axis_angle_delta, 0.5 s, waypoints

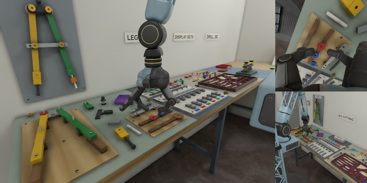R 474 158 42, 0 0 -100, 91 42 0, 35, tips 0 -31 158, 30 121 161, 0 28 160, -30 125 157. Camera 140 532 297, 71 -63 -33, -67 -74 -4

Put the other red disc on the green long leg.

position: 0.1 -0.1 -2.6; rotation: 0.29 -0.85 0.45 0.6; gripper: 3.5; thumb: 0.0 0.0 0.0; index: 0.0 0.4 -0.4; middle: 0.0 0.0 0.0; ring: 0.0 0.0 0.0
